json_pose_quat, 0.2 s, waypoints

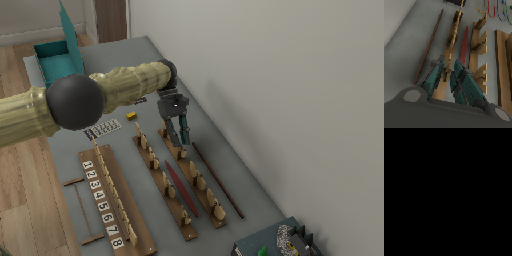R 894 -315 88, -12 -66 -74, -98 18 0, 22. Camera 374 -966 948, 47 55 -69, 80 -59 8
{"arm": {"position": [0.894, -0.315, 0.088], "rotation": [0.274, 0.599, -0.716, 0.230], "gripper": 0.022}}

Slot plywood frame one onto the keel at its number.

{"arm": {"position": [0.894, -0.315, 0.083], "rotation": [0.272, 0.600, -0.716, 0.231]}}
